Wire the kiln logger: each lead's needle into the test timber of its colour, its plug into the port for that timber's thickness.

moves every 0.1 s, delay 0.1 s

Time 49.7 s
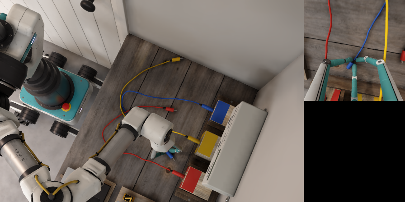C579 R518873280512599488570500571014t500487699i510506698m487508700e442768236

Ri498499501
Ri498498501
hold
Ri498498501
Ri498498501
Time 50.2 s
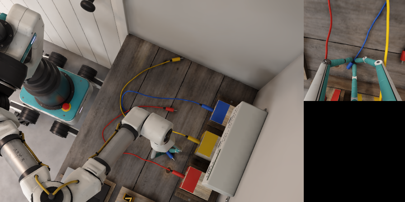C579 R518873280512598488570500571011t500487699i506504699m487508700e442768236

Ri497498501
hold
Rt500503499i498498499m505497498
Rt500508498i493495497m511493496
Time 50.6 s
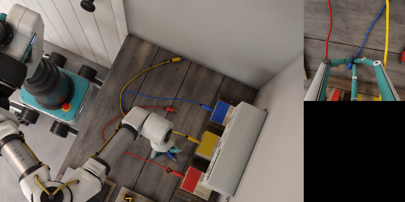C579 R518873280512598488570500571009t500487699i504503699m487508700e442768236

Rt500512496i488492494m515491494
hold
hold
R499497502
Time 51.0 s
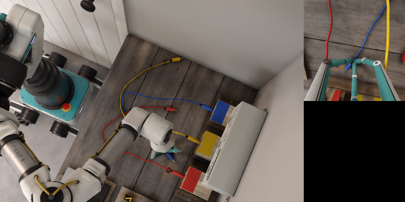C579 R518873280512598488570500571001t500489699i502502698m494504697e442768236

R498491502e498493501
R497481503
R496471503t500507498i493495497m505497498
R494463504
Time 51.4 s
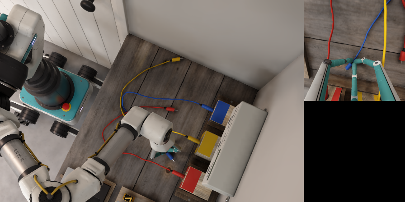C579 R517868280512598488570500571002t500489699i502503698m494504697e440765236

R494462504
R495472503
hold
R499495501
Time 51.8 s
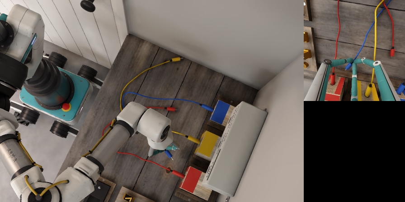C579 R516858281512598488570500571002t500489699i502503698m493504698e437760236

hold
hold
R499499502
R498496502t500509497i490493495m508495497
R495487504500499500500t500511496i488492494m510494496
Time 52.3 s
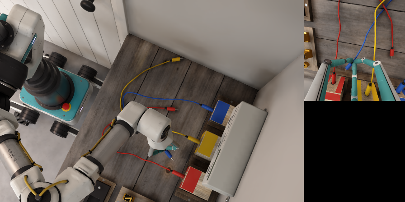C579 R516858281512598488570500571002t500489699i502503698m493504698e437760236

R492474505500497500500e490487499
R488461506500494499500e483480498
R486452506499490499500
R486445505499486499500
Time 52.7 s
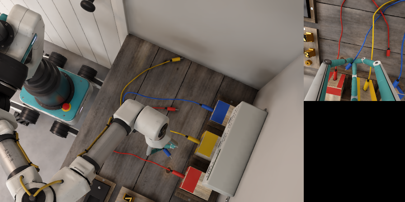C579 R513849282513598488567500574001t500490699i502503698m494504697e432754235

R489441502499483499500
R494438497499482499500e477485495
R502440491498481499500e481487497
R516447484498482499500e490491500
